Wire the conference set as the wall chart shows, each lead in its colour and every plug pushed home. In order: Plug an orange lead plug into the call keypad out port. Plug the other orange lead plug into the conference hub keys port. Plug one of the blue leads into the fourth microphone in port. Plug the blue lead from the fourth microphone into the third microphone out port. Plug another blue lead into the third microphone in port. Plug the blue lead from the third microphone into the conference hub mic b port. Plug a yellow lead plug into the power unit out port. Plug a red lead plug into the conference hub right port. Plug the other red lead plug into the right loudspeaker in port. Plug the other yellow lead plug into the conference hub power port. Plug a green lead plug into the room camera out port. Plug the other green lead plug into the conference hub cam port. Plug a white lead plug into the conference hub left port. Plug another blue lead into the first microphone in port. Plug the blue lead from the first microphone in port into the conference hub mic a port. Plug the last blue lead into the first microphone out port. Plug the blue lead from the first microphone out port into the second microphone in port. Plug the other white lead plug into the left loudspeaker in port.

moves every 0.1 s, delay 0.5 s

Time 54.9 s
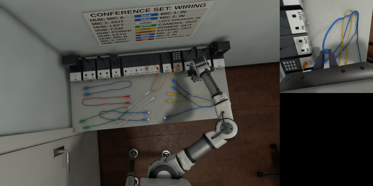C582 R585803318518598490520486403015e593715239

R506517510
R503512504
hold
hold
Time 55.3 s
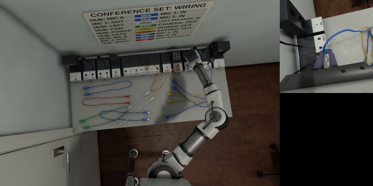C582 R600808338553585507511501401015e584724252

hold
hold
hold
hold
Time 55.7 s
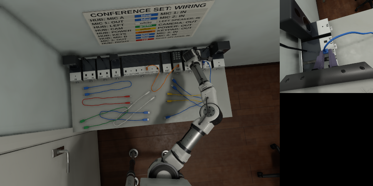C582 R602814342557582509511503401015e582729255

hold
R500502500501500500500
R500505500
R501506499
R501505500500500499500
R500505500
R499506500
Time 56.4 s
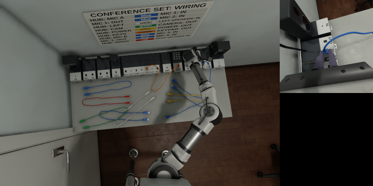C582 R602814342557582509511503401015e583729255

R499507500
R499508500
R499509500
R499509500
